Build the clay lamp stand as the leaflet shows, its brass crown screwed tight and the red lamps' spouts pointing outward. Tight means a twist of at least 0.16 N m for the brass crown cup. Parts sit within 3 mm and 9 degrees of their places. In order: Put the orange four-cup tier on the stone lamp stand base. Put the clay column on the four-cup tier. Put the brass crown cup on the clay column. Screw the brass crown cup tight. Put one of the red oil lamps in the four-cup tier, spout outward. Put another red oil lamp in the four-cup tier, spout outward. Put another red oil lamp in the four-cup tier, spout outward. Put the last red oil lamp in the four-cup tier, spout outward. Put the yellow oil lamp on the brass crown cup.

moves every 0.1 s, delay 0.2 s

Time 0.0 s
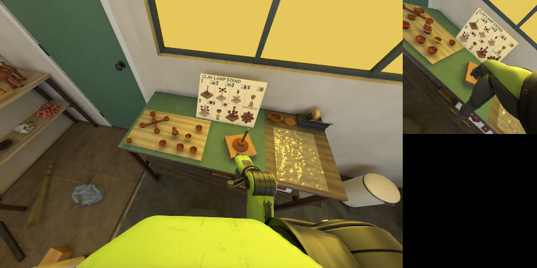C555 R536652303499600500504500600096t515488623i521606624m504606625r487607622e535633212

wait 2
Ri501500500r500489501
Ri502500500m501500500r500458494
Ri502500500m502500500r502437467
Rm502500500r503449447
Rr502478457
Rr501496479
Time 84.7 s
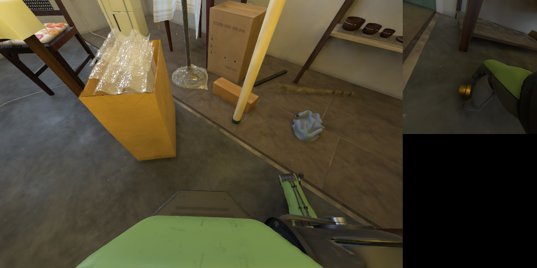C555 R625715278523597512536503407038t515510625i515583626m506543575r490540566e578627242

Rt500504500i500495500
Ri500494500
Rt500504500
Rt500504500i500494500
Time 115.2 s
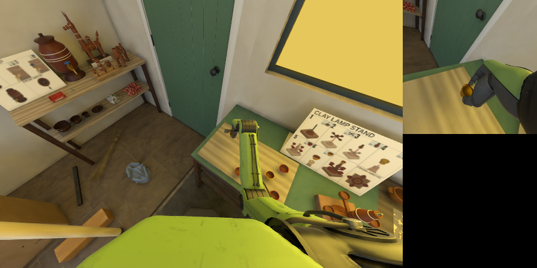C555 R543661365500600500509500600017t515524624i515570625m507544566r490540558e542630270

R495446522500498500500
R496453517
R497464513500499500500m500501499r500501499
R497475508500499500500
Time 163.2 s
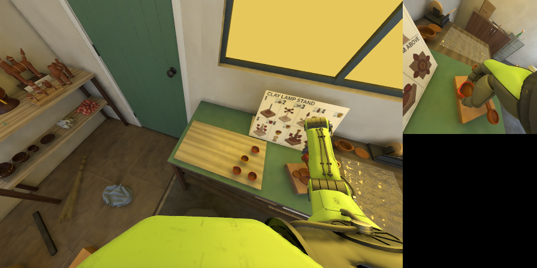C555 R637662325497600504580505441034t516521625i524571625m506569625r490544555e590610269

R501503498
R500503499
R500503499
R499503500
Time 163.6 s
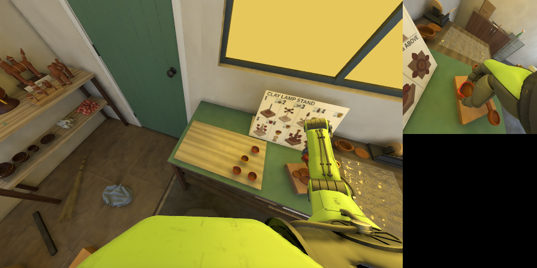C555 R638663325497600504580505441034t516521625i524571625m506569625r490544555e590610269

R500502500
hold
hold
hold
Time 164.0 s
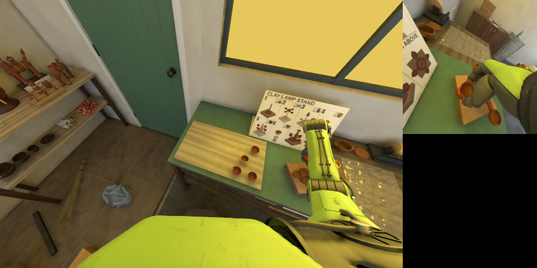C555 R638664324497600504580505441034t516521625i524571625m506569625r490544555e590611269

Rt500506499i499496499m500497499
Rt501500500i500499500m500499500
Rt500499500i500502500m500502500
Rt500498500i500503500m500503500
Rt500497500i500504500m500504500
R499500500t500493500i500507500m500509500r500499502
Rt500491500i500511500m500512500r500499505
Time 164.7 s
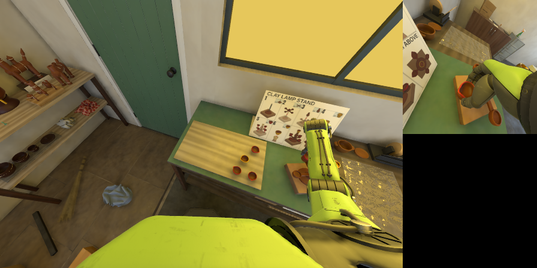C555 R638664324497600504580505441039t516518625i524573625m506572625r490544555e590611269

Rr500499505
Rr500499505
Rr500499505
Rr500499504
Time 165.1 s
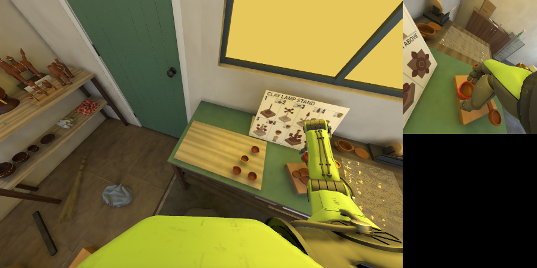C555 R638664324497600504580505441059t516510625i524584625m506584625r490542560e590611269

Rt499500500r500499503
R500496500r500499502
R500488500500501499500
R500476500499501499500
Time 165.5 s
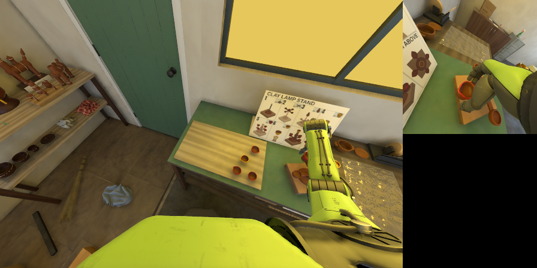C555 R638664324497600504580505441061t515509625i524585625m506584625r490541565e590611269

R499465500498501498500
R499453504501499497500
R500444511505494494500
R498441515509489490500
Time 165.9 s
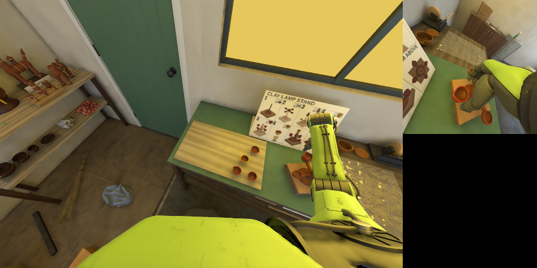C555 R637653325499600503580502440061t515509625i524585625m506584625r490540566e592609269

R491442515512484487500
R477457506510480487500
R461480490506477488500
R452504475501478492500
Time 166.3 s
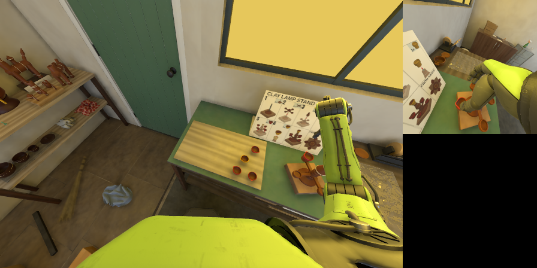C555 R636628331513598518589496455061t515509625i524585625m506584625r490540566e597605265

R452522466498482496500
R457532461495487500500
R461535458493490503500
R463535455492493505500
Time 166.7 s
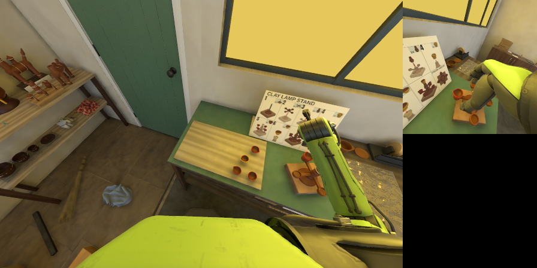C555 R617631320517596524598487482061t515509625i524585625m506584625r490540566e600609247

R465533452492494505500
R467531449492495506500
R468528446492497506500
R472523449492498506500
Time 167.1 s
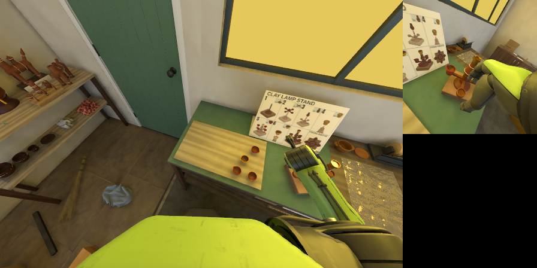C555 R602644300510598515599491495061t515509625i524585625m506584625r490540566e597612228

R476518455492499506500
R482514465493500505500
R487509475495500503500
R493505485497500502500
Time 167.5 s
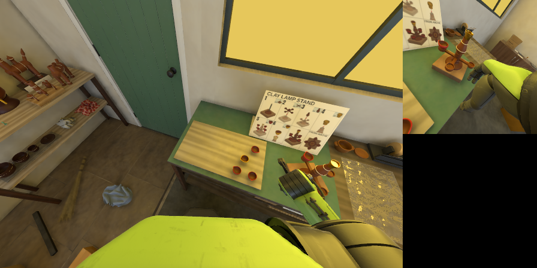C555 R591653280501600505600499498061t515509625i524585625m506584625r490540566e595610212

R497502494
hold
hold
hold
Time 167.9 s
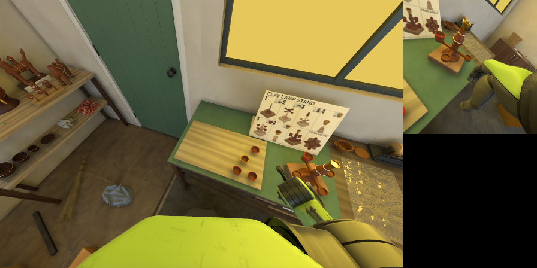C555 R588654275499600501600501498061t515509625i524585625m506584625r490540566e593609206

hold
B500500501
B500500510
B500500526
R499500501 B500500544
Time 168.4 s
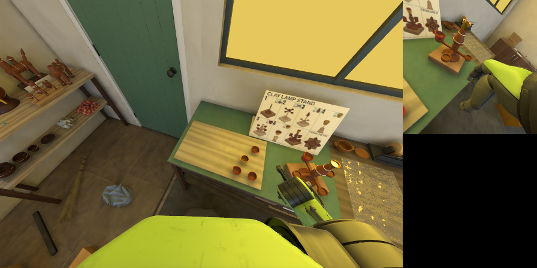C555 R588654275499600501600501498061t515509625i524585625m506584625r490540566e593609206

B500500558
B500500566
B500500566
B500500560
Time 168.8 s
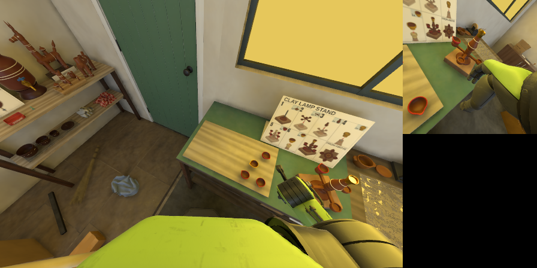C555 R588654275499600501600501498061t515509625i524585625m506584625r490540566e592609204

B500500549
B500500533
B500500514
R500500499
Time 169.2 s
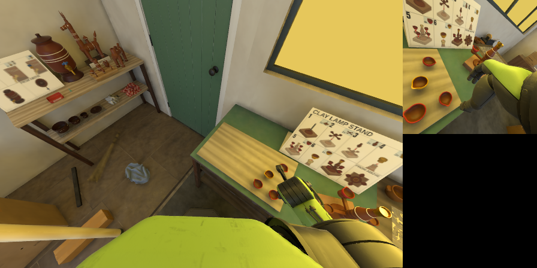C555 R588654275499600501600501498061t515509625i524585625m506584625r490540566e593609205

hold
hold
hold
hold
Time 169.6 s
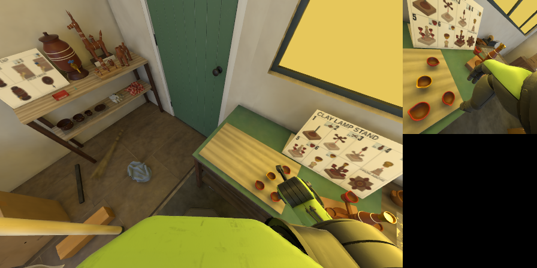C555 R588654275499600501600501498061t515509625i524585625m506584625r490540566e593609207

R500502500
R500509500e500509500
R500517500e500518500
R499523500e499523500
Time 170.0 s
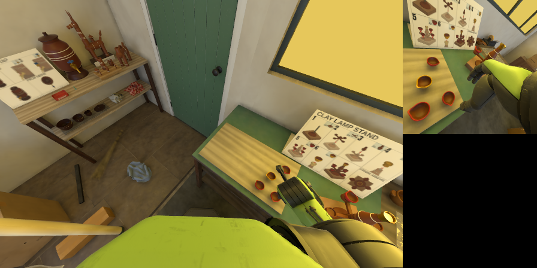C555 R588655275498600501600502498061t515509625i524585625m506584625r490540566e593609206

R499525500e499523499
R499524500e499523499
R499518500e500522501
R499510500e500513501
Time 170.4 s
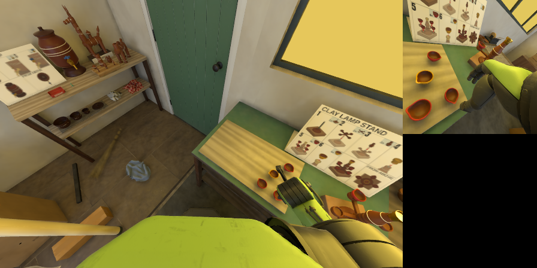C555 R588655274498600501600502498061t515509625i524585625m506584625r490540566e593608206

R500503500
hold
hold
hold
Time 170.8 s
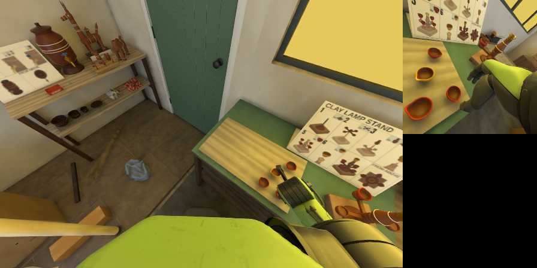C555 R588654275499600501600501498061t515509625i524585625m506584625r490540566e593609206

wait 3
R500505505500502501500
R501512511500505502500
R502519513499505503500
R502523511499504503500
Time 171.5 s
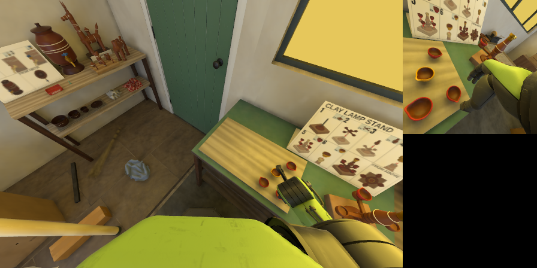C555 R588655275498600501600502497061t515509625i524585625m506584625r490540566e592610207

R501521506500503503500
R500517502
R500512500500501502500
R500508500500500501500
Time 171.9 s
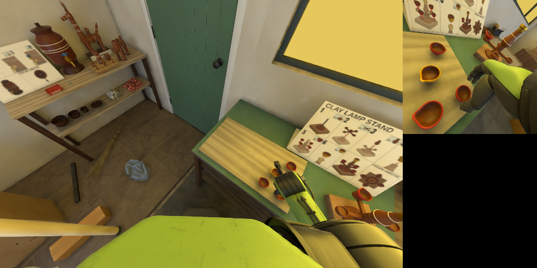C555 R589664279494600500599506490061t515509625i524585625m506584625r490540566e587616210

R500506501
R500504500
R500503499
R500502500500500500500
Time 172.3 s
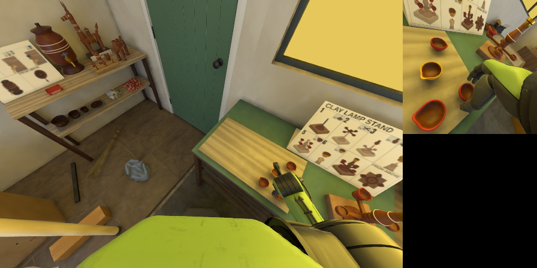C555 R589668280492600501599508490061t515509625i524585625m506584625r490540566e585617210

hold
hold
hold
hold
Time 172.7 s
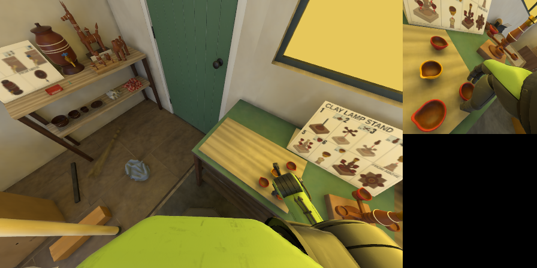C555 R589669280491600501599509490061t515509625i524585625m506584625r490540566e585617210

Rt500503500i499496500m500496500
Rt500504500i499495500m500495500
Ri500495500m500495500
Rt500504500i500495500m500495500
Ri500495500m500495500
Rt500504500i500495500m500495500
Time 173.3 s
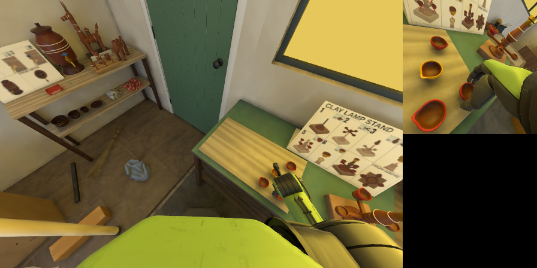C555 R589669280491600501599509490052t515512625i524580625m506579625r490540566e585617209

Rt500504500i500495500m500495500
Rt500505500i500495500m500495500
Rt500505500i500495500m500495500
Rt500506500i500495500m500495500
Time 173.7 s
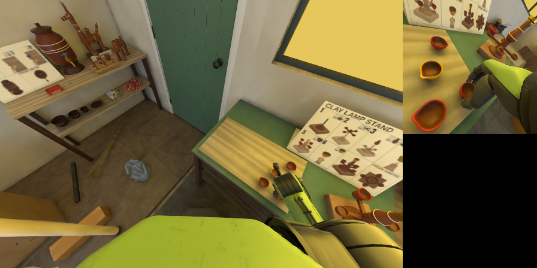C555 R589669280491600501599509490041t515517625i524573625m506573625r490540566e585617209

Rt500502500i500499500m500499500
Rt501507499i500498499m500498499r500500499
Rt501511498i499496499m500496499r500500497
Rt501513497i499494498m500495498
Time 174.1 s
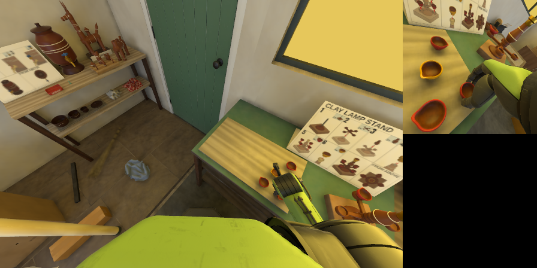C555 R589669280491600501599509490038t515518625i524571626m506570626r490540566e585617209

R500499500i499494499m500494498r500500497
R499494499t500512498i499492499m500492498r500500497
R499487500500500498500
R500479502501500497500r500500497
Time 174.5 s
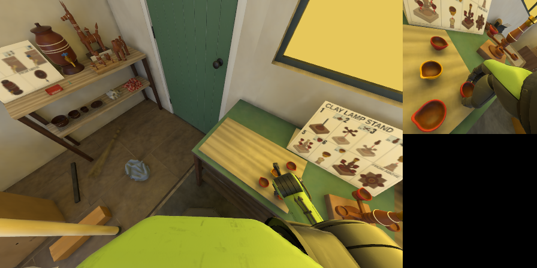C555 R589668280492600501599508490035t515520624i524571625m506570625r490540562e585617209

R502474508502500496500
R510475525504501495500t501514498m500494498r500501497
R520479543506502495500
R528482552506504495500
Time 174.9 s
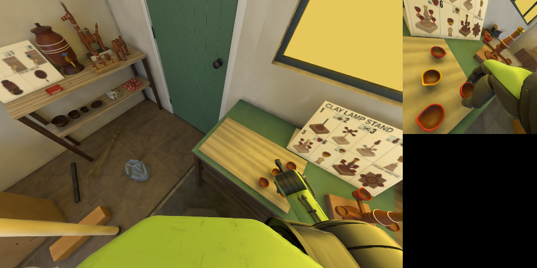C555 R590659282496600503599504490035t515519625i524570626m506569626r490540559e588616212

R532483551506506495500r500501498
R530484543505506496500
R526485534504506497500
R519488523503504498500
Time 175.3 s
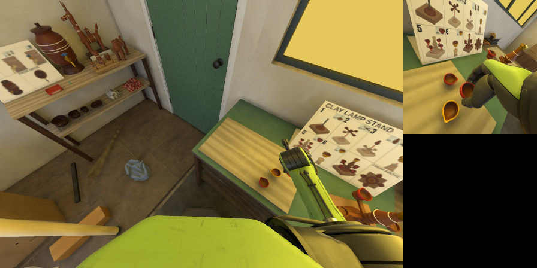C555 R600653300503599510599499485035t515519625i524570626m507570626r490542557e591618228

R512492515502503499500
R506496507
hold
hold
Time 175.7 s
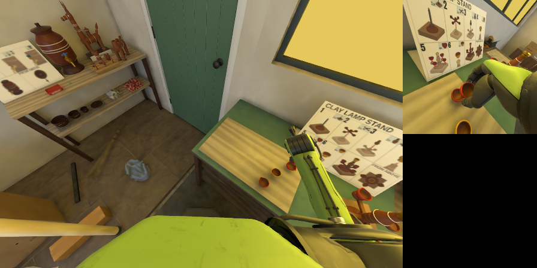C555 R609648312506599514597497477035t515519625i524570626m507570626r490542556e592617239

hold
R500498500
R500493500e501493499
R500487500t502513498r500501500e500486499
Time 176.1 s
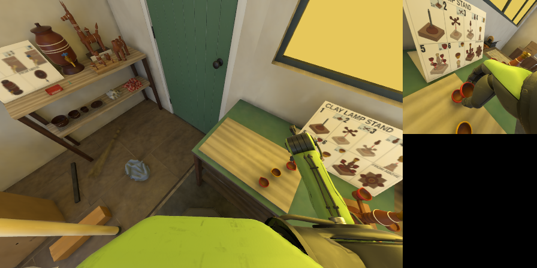C555 R609648312507599514597497477035t515519625i524570626m507570626r490542556e592617240

R500481499e500480499
R500476499e501478500
R500470500e502475501
R500471500e502476501
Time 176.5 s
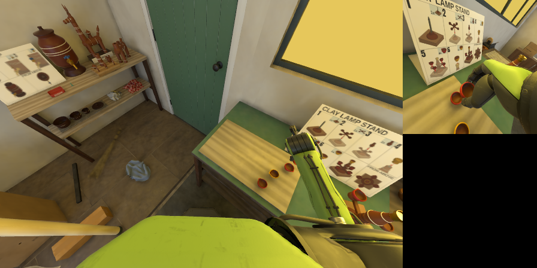C555 R609648312507599514597497477035t515519625i524570626m507569626r490543556e592618240

R500475500e501477500
R500476499e501477500
R500477499e500477499
R500477500e500477499
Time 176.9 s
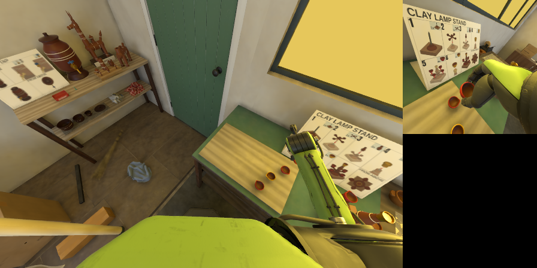C555 R609646312507599514597496477035t515519625i524570626m507569626r490543556e593618240

R501476500e501477500
R500476500e501477500
R500477500e501477499
R500479500e500477499
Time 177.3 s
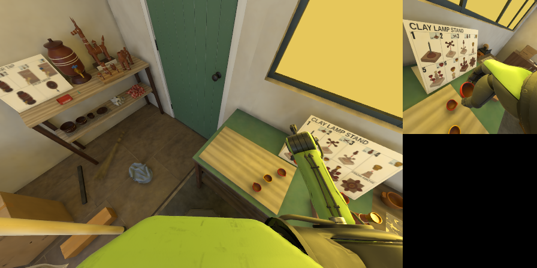C555 R610646312507599514597496477035t515519625i524570626m507569626r490543556e593618240

R500482499e499478497
R500489499e500486498
hold
hold
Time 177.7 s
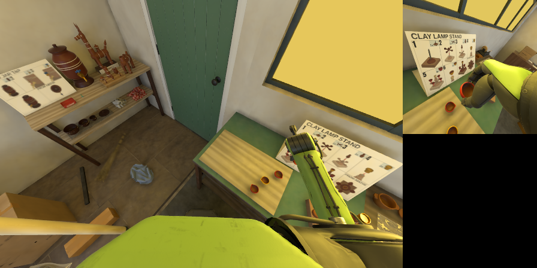C555 R610648312507599514597497477035t515519625i524570626m507569626r490543556e592618240

hold
hold
hold
B500500498
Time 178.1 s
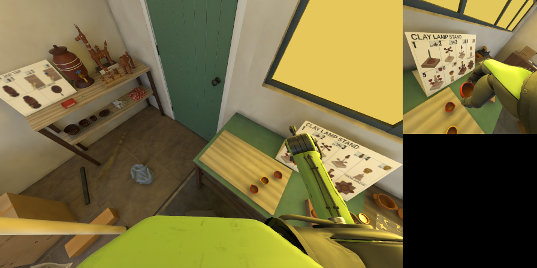C555 R609648312507599514597497477035t515519625i524570626m507569626r490543556e592617239

B500500489
B500500473
B500500456
R501499498 B500500443
B500500434
